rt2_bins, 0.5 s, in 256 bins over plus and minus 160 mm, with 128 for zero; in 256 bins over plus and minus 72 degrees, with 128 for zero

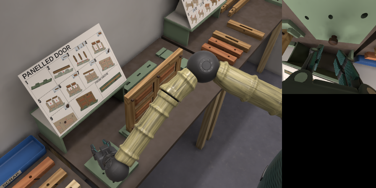R 808 232 90, 74 -36 -57, 44 90 0, 44. Camera 285 661 1187, 38 -54 -75, -81 -58 0

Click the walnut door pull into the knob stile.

0 128 127 108 128 128 128 155
